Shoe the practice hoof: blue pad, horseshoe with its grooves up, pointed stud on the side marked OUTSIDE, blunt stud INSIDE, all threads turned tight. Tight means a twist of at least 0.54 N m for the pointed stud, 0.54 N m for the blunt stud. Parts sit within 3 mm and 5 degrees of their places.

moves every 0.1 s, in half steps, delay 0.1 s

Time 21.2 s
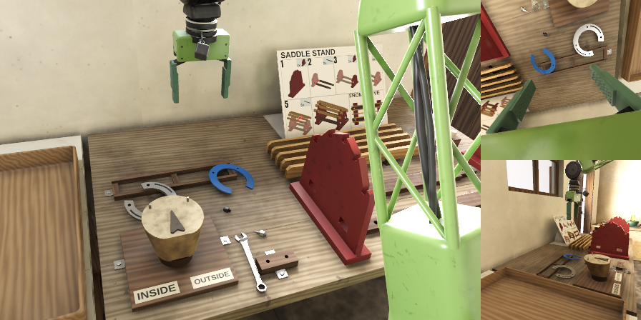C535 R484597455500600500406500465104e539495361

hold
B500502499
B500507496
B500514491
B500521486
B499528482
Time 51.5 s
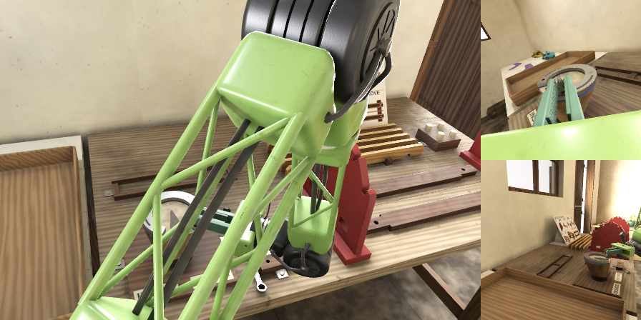C535 R482634399405500530530500595013e522525350

hold
R500500500
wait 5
R500500500500500500511
hold
hold
hold
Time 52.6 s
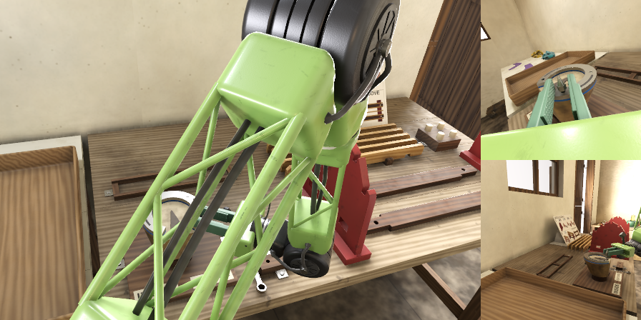C535 R482634399405499530530500595024e522525350

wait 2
R500486500
R500470500503498497500
R499464496517488484500
R498470492530478470500
R498480490546466460500
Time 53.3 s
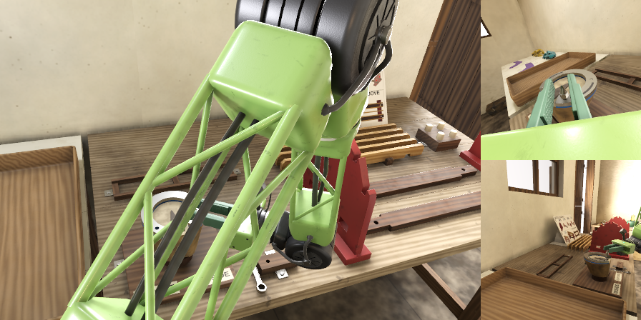C535 R482629399404503526526494596024e519520347

R497492488557458454500
R500498490561452453500
R504498489562448457500
R504500491563444461500
R504500493561442463500
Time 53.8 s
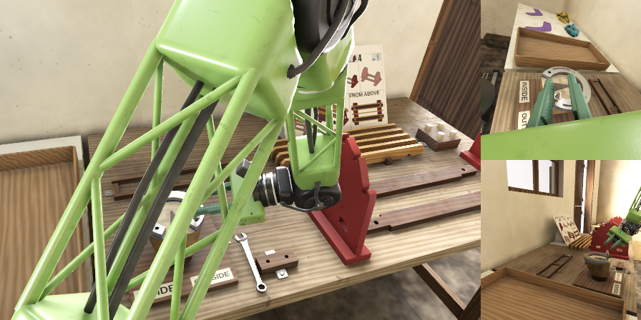C535 R482626396406534498478445580024e508509342

R504496493560440467500
R507498494559436470500
R507500496557434472500
R505498497555432473500
R504502499552428476500
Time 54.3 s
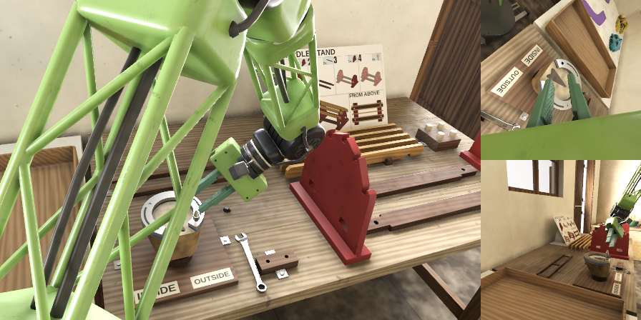C535 R484626394428566479431430514024e494500337

R502506501550426478500
R503514503548426478500
R503514503546424479500
R505516505542422478500
R508516506540420478500
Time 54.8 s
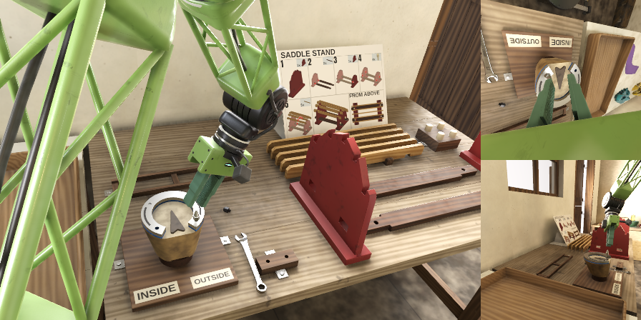C535 R485628395460589477437455437024e481492331

R508514506538418479500
R508514508534420478500
R506512509530424479500
R506510507526430480500
R505506505519448485500
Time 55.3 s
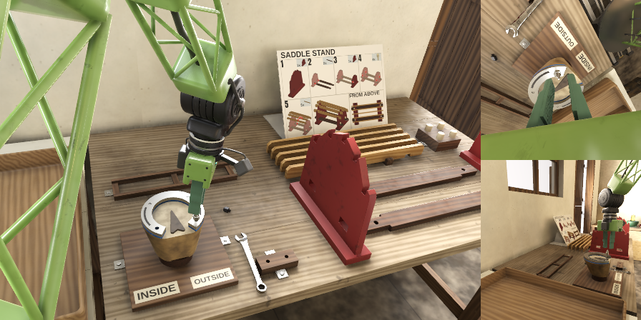C535 R486632397491599491495491401024e471486325

R503504503512468489500
R502504501505486495500
hold
R500500500500500500500
hold
